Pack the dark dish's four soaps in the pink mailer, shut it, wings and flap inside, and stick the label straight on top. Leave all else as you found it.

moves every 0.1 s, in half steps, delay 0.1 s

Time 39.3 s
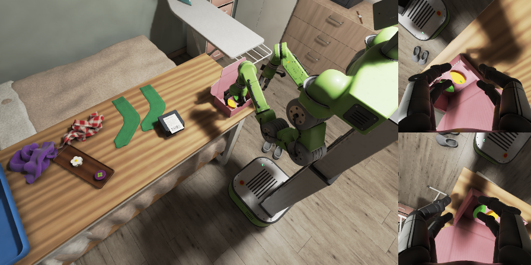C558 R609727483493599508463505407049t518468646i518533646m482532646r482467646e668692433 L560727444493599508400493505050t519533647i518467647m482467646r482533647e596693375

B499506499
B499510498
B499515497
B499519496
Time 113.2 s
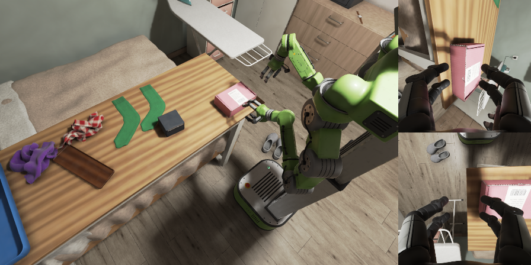C558 R618720492494599508422500437060t518462647i518538647m482538647r482462647e672688437 L583734436450559563463419546060t518538647i518462647m482462647r482538646e614705319

hold
hold
hold
hold
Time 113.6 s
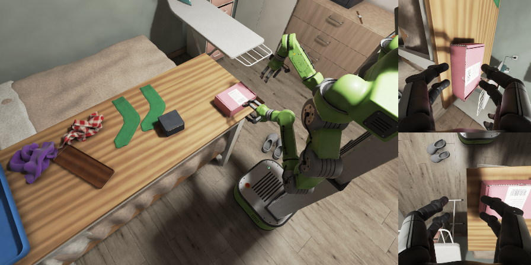C558 R618720492494599508422500437060t518462647i518538647m482538647r482462647e672688437 L583734436450559563463419546060t518538647i518462647m482462647r482538646e614705319

hold
hold
hold
hold
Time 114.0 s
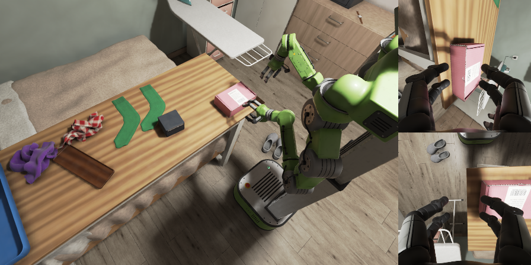C558 R618720492494599508422500437060t518462647i518538647m482538647r482462647e672688437 L583734436450559563463419546060t518538647i518462647m482462647r482538646e614705319

done
